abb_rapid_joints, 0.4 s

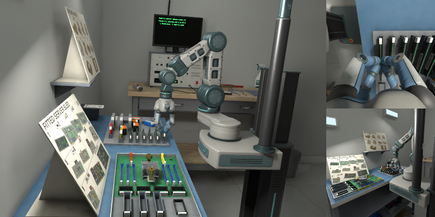R joints 75 -86 -6 141 0 45 57, 334 -116 61, 0 0 -100, 70 -71 0, 9, tips 0 -14 156, 14 0 157, 0 14 156, -14 0 156. Torso joints 575. Base. Camera 513 1277 486, -12 -97 -22, -99 11 7
MoveAbsJ [75.5,-86.5,-5.8,141.1,0.1,44.5,56.5], vmax, fine, tool0;
g_MoveTo 8.7;
Set_thumb [0.0,-13.7,156.0];
Set_index [14.0,0.0,156.5];
Set_middle [0.0,14.0,156.3];
Set_ring [-13.6,0.0,156.5];
Set_torso [574.5];
Set_base [0.0,0.0,0.0];

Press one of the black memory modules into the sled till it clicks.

MoveAbsJ [70.5,-87.9,-8.3,136.2,0.2,52.0,62.9], vmax, fine, tool0;
g_MoveTo 0.0;
Set_thumb [0.0,-3.4,150.5];
Set_index [-4.1,0.0,145.9];
Set_middle [0.0,-3.9,146.3];
Set_ring [3.8,0.0,146.4];
